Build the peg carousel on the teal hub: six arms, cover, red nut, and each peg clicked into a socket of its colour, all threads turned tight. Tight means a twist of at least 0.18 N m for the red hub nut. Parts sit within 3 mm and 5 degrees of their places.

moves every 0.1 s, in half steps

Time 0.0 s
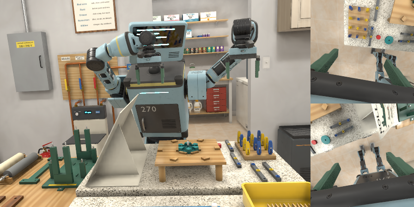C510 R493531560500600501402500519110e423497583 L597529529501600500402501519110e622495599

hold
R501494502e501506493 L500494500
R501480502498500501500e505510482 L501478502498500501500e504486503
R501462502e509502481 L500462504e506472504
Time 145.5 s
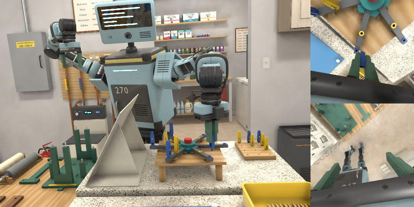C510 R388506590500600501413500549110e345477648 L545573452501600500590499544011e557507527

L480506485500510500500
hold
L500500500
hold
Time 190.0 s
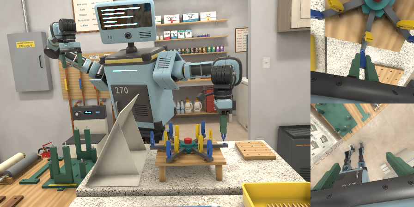C510 R389506590500600501413500549110e345477648 L562574478501600500509500600011e588517551

hold
hold
L503504501
L505510502
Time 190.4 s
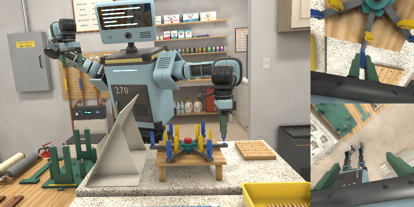C510 R389506590500600501413500549110e345477648 L562575478501600500509500600011e589517551

L505514502
L503516501
L500516500
L500518500
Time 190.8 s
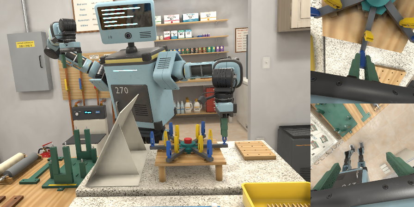C510 R389506591500600500413500549110e345477648 L563577478501600499509500600011e589518551

L500522500
L500522500
L500520500
L500512500
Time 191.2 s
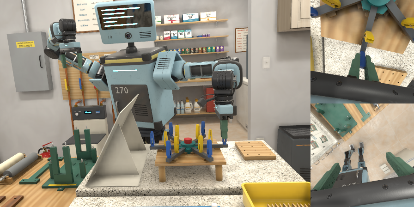C510 R389506591501600501413500549110e345477648 L563579478501600499509501600011e589518551

L500502500
L501492502
hold
L500494500
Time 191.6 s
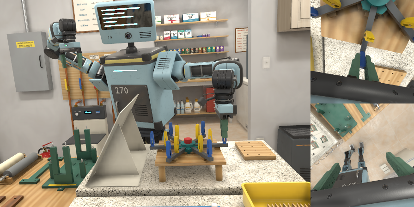C510 R389506590500600501413500549110e345477647 L563578478501600500509500600011e589518551

L500496500
hold
hold
L500502500
L500506500500500500514
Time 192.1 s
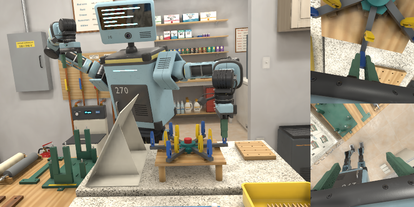C510 R389506590500600501413500549110e345477648 L563578478501600500509500600011e589518551

L500506500
hold
hold
L500496500
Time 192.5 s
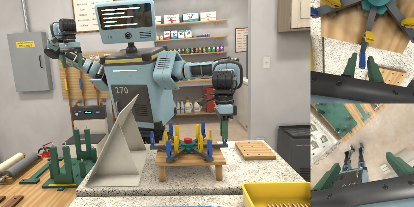C510 R389506590500600501413500549110e345477648 L563579478501600500509500600025e589518551

L500476500
L500454504500500500535
L493432523
L486420544
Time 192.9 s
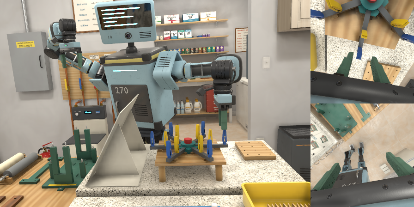C510 R389506590500600501413500549110e345477648 L562567481501600499509501600049e590518552

L480420565
L477426582
L474434585
L474440581e514516520
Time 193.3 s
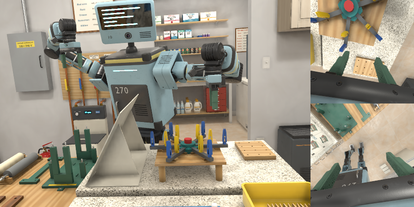C510 R389506591500600501413500549110e345477648 L556551498501600499509501600060e595523559

L479456567e510508517
L485476549e510502513
L492492526
hold
